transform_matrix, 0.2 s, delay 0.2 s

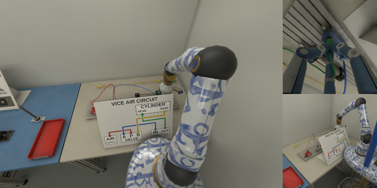R 482 -85 109, 1 0 -100, -32 95 0, 1, tips 0 -9 146, 7 4 146, -7 4 146. Base. Head -8 50. Camera 16 140 735, 64 -9 -77, -14 -99 0
matrix: -0.948 -0.318 0.005 0.482 -0.318 0.948 0.003 -0.085 -0.006 0.001 -1.000 0.109; gripper: 0.001; thumb: 0.000 -0.009 0.146; index: 0.007 0.004 0.146; middle: -0.007 0.004 0.146
base: 0.000 0.000 0.000
head: -0.140 0.871

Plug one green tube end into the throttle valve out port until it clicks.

matrix: -0.908 -0.410 0.085 0.502 -0.415 0.908 -0.054 -0.101 -0.055 -0.084 -0.995 0.174; gripper: 0.041; thumb: 0.000 -0.027 0.147; index: 0.024 0.014 0.146; middle: -0.027 0.016 0.146
head: -0.140 0.870
